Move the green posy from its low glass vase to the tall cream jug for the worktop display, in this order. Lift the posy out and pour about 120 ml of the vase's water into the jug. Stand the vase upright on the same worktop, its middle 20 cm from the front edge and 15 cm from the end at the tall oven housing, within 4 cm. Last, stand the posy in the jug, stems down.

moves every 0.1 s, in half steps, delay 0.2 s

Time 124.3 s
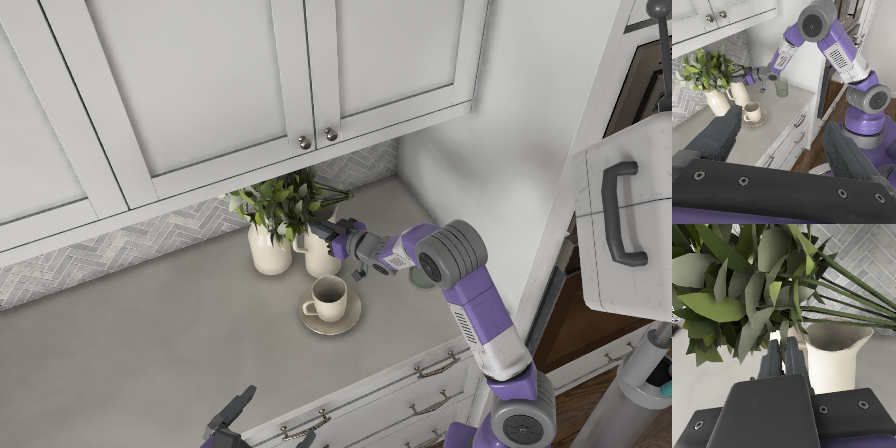C547 R475760489425525561565506576009e544691407 L473694338544536582580525446094e517679265

R489496489488492495500
R493494491492492495500
R496498494
hold
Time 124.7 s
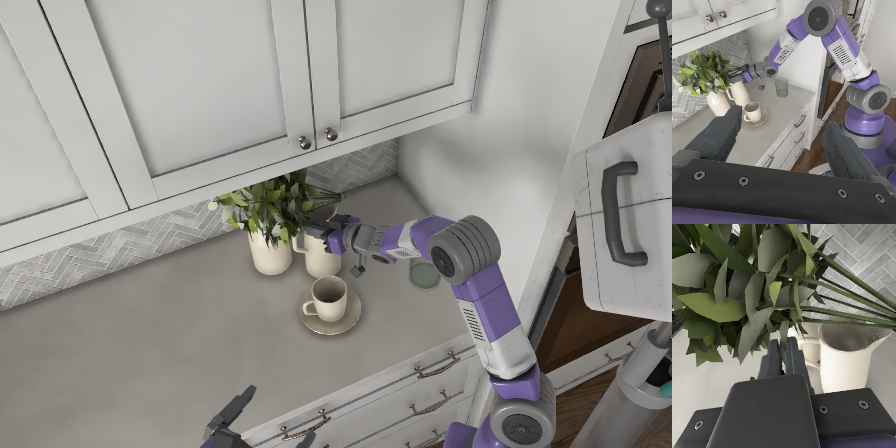C547 R472759487423534554560511579009e548689408 L473694338544536582580525446094e517679265

hold
hold
R489496493496496502500
R479492488490492503500
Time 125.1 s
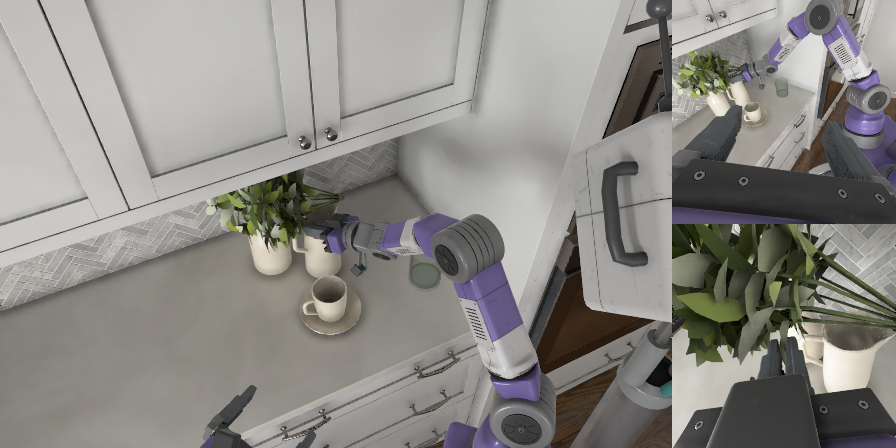C547 R472758486422535552559511580009e548689408 L473694338544536582580525446094e517679265

R475490488488490503500
R477492490486490503500
R478492494484492503500
R482492501484494503500
